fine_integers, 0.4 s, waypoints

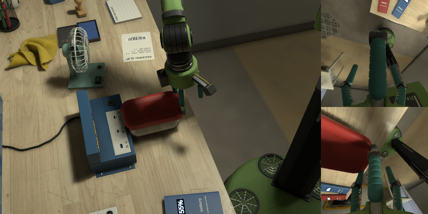R 264 -379 978, -11 10 -99, -95 -29 7, 69. L 476 0 1290, 0 0 -100, 0 -100 0, 102. Camera 887 -85 1761, -55 -34 -76, -50 87 -2
26405,-37909,97776,-25003,18611,2260,6934,47640,-39,129002,31409,18,9,10200

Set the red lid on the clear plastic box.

26604,-38106,99483,-25008,18608,2206,6922,47671,-77,128990,31412,16,4,10200
